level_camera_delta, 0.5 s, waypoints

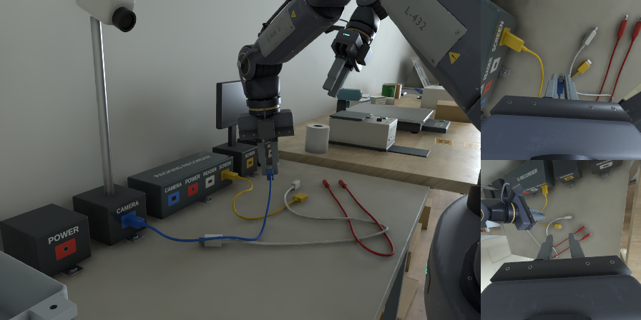R 212 88 896, -43 87 -24, 48 44 76, 31. L 68 249 779, 13 99 2, 99 -13 -5, 13. Base. Camera 322, 1 29 96, 100 -2 0

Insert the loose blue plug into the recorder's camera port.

R434527446481504521500 L518414460520451479487 B500500500
